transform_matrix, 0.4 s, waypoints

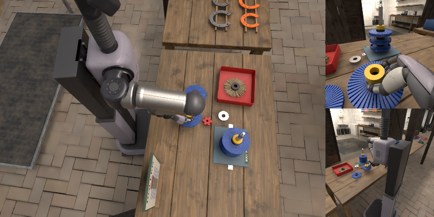R 350 -124 86, 62 41 -67, 56 -83 0, 24, tips 13 14 104, 13 66 105, 5 36 55, -9 34 50. Base. Camera 282 -510 1141, -6 38 -92, 100 -3 -8
matrix: 0.556 0.555 0.619 0.350 0.373 -0.832 0.411 -0.124 0.743 0.002 -0.669 0.086; gripper: 0.024; thumb: 0.013 0.014 0.104; index: 0.013 0.066 0.105; middle: 0.005 0.036 0.055; ring: -0.009 0.034 0.050
base: 0.000 0.000 0.000

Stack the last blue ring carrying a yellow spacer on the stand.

matrix: 0.595 0.443 0.670 0.408 0.299 -0.897 0.327 -0.170 0.746 0.005 -0.666 0.181; gripper: 0.009; thumb: 0.015 0.029 0.101; index: 0.015 0.051 0.102; middle: 0.005 0.037 0.054; ring: -0.009 0.035 0.047
